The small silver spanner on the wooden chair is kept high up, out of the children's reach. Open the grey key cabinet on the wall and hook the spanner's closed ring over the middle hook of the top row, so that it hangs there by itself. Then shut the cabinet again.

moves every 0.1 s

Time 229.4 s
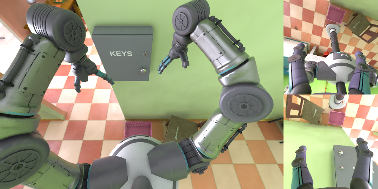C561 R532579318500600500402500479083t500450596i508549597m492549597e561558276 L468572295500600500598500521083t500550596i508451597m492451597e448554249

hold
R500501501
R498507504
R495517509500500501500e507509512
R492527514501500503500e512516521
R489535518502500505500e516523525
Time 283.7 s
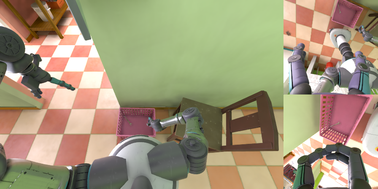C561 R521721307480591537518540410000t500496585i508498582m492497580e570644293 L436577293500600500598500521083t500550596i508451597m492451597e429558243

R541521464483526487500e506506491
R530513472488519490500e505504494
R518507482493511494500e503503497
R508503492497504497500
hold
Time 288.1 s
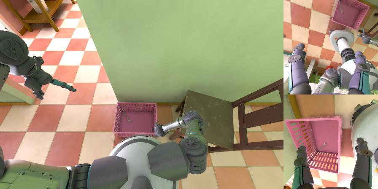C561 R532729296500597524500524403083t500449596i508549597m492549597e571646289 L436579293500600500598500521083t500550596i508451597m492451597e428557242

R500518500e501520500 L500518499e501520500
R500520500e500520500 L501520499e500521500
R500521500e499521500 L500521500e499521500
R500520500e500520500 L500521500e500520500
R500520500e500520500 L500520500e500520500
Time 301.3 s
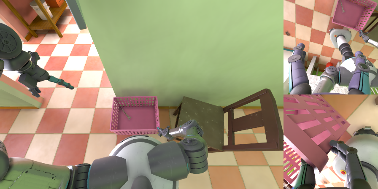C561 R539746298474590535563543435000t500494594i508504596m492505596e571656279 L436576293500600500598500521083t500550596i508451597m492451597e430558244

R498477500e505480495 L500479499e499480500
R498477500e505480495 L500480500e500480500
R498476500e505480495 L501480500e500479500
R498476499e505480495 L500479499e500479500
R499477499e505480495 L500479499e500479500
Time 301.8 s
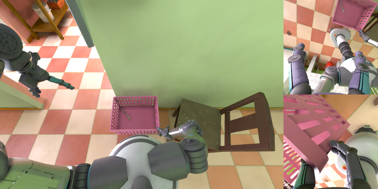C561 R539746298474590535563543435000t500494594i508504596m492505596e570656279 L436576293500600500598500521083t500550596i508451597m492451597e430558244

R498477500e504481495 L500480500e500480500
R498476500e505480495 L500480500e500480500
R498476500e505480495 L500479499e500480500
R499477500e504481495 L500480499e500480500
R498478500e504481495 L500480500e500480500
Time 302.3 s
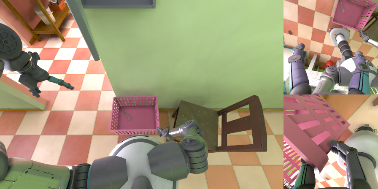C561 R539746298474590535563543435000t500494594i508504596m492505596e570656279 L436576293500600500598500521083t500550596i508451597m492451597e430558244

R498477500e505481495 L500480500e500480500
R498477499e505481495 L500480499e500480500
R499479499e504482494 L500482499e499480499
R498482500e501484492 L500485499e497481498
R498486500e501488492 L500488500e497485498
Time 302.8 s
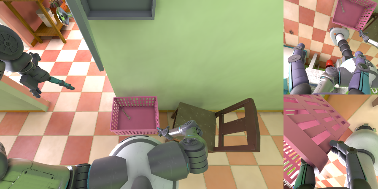C561 R539747299474590536563544435000t500494594i508504596m492505596e569657279 L436577293500600500598500521083t500550596i508451597m492451597e429558243

R499490499e502493493 L500492500e499491500
R499493499e504497495
Re505500496
Re505501496
Rt500528473e505501496
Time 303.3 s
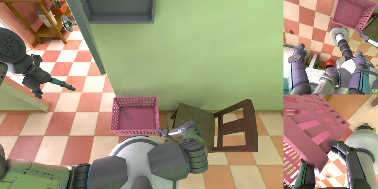C561 R539748298474590535563544435000t500494594i508504596m492505596e569658278 L436578293500600500598500521083t500550596i508451597m492451597e429558243

Re505501496
hold
hold
R498492499
R498487498
R499483496
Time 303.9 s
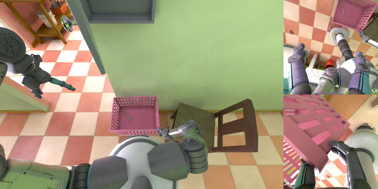C561 R539746298474590535563543435000t500494594i508504596m492505596e570656279 L436578293500600500598500521083t500550596i508451597m492451597e429558243

R500481496
R499478495503500504500
R499475495
R501471493503501504500 L500499499
R503470490503502504500
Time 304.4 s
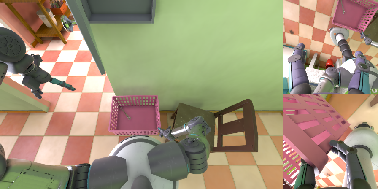C561 R540735295474590536562544435000t500494594i508504596m492505596e579648282 L436578293500600500598500521083t500550596i508451597m492451597e429558243

R507473484502505504500
R512478479502508504500
R515486476502510504500
R516493475503511504500
R517497475503512504500
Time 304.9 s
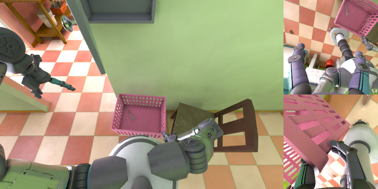C561 R547726284479590539552544427000t500494594i508504596m492506596e588644277 L436578293500600500598500521083t500550596i508451597m492451597e429558243

R517499475502512504500
R517499475502512504500
R517499475503512504500
R518498476503512503500
R518498477503512503500
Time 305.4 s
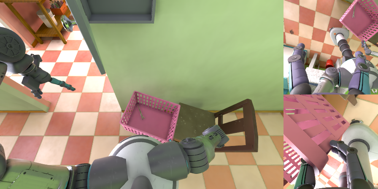C561 R556727270487590542533544417000t500494594i508504596m492505596e592644269 L436578293500600500598500521083t500550596i508451597m492451597e429558243

R517499478504512503500
R517499479504511502500
R517498480504511502500
R517498481504512502500
R516498483504512502500
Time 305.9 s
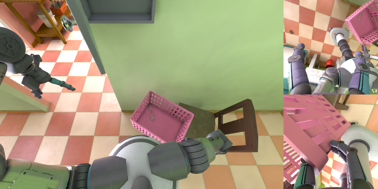C561 R566727259495589544514545412000t500494594i508504596m492506596e593645263 L436578293500600500598500521083t500550596i508451597m492451597e429558243

R516499483504512502500
R516499484504512501500
R515498485504512501500
R516498486504512501500
R516499487504512501500
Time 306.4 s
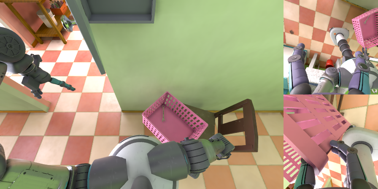C561 R574727250505590544493545411000t500494594i508504596m492505596e594645259 L436578293500600500598500521083t500550596i508451597m492451597e429558243

R516499487504511501500
R515498487504511501500
R514498488504511500500
R513499489504511500500
R512499490504509500500
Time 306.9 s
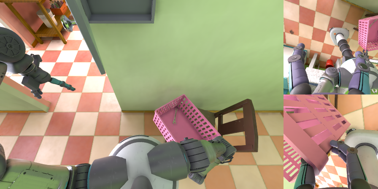C561 R583727244513590542474544414000t500494594i508504596m492505596e595645256 L436578293500600500598500521083t500550596i508451597m492451597e429558243

R511500492504508500500
R508504494504506499500
R505508496504504499500
R503509498504503499500
R502508499
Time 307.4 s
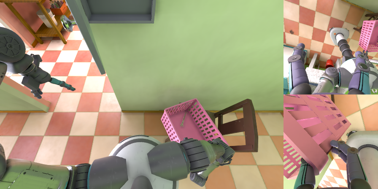C561 R587730241517590540465544417000t500494594i508505595m492505596e593647254 L436578293500600500598500521083t500550596i508451597m492451597e429558243

R500504499
hold
hold
hold
hold
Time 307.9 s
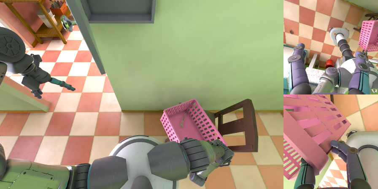C561 R587732240518590540465544417000t500494594i508505595m492506596e593648252 L436578293500600500598500521083t500550596i508451597m492451597e429558243

R497499501505500498500
R494500501
R491501501
R490502501505500498500
R490502502
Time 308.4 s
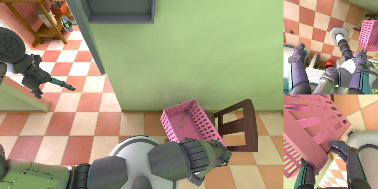C561 R583733241519589541466545418000t500494594i508505595m492506596e591650252 L436578293500600500598500521083t500550596i508451597m492451597e429558243

R491502502
R492504501505499499500
R494507501
R497508500504500499500
R499508500
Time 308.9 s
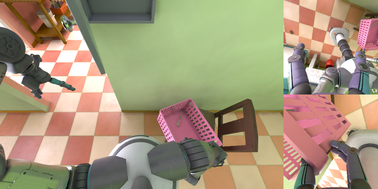C561 R580736242518589542466546418000t500494594i508505595m492506596e588653252 L436578293500600500598500521083t500550596i508451597m492451597e429558243

R500505500502500499500
R500502501501500500500
R500501500500500500500
R500500500499500500500
R500500500499500500500
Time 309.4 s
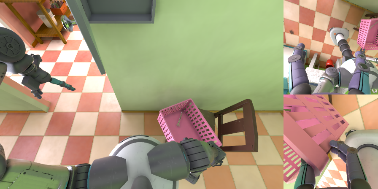C561 R580738241518590539466543416000t500494594i508504595m492505596e588653252 L436578293500600500598500521083t500550596i508451597m492451597e429558243

R500500501499500500500
R500500501499500500500
R500500500499500500500i500474480m500473479
R500500500
R500500500500500500500
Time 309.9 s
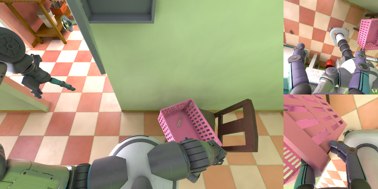C561 R580738242517592536465540415000t500494594i508503595m492504596e589653253 L436578293500600500598500521083t500550596i508451597m492451597e429558243

hold
hold
R500501501497500500500t500524481i500480487m500479486
Rt500509495i500492496m500492496
Rt500499500i500501500m500501500
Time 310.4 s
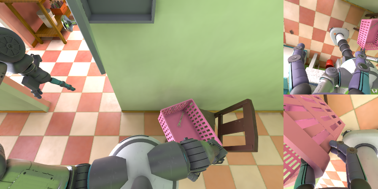C561 R580738242516593532465536414000t500494594i508503595m492504596e589652254 L436578293500600500598500521083t500550596i508451597m492451597e429558243

hold
Rt500499500i500502500m500502500
Rm500502500
Rt500498499i500504500m500504500
Rt500492501i500509501m500510501
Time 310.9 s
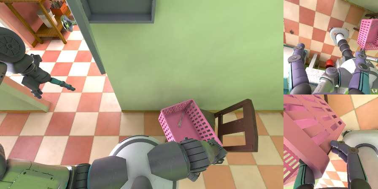C561 R580738242516593533465537414004t500491594i508505595m492506596e589652254 L436578293500600500598500521083t500550596i508451597m492451597e429558243

Rt500486501i500513501m500513501
Rt500481501i500515502m500515501
Rt500478499i500515501m500514500
Rt500478498i500515501m500513500
Rt500482498m500510500
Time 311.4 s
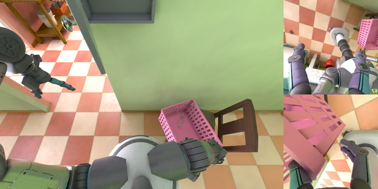C561 R580738242516593533465537414047t500466595i508524597m492524597e589652254 L436578293500600500598500521083t500550596i508451597m492451597e429558243

Rt500498501
Rt500507502
Rt500511502
hold
hold
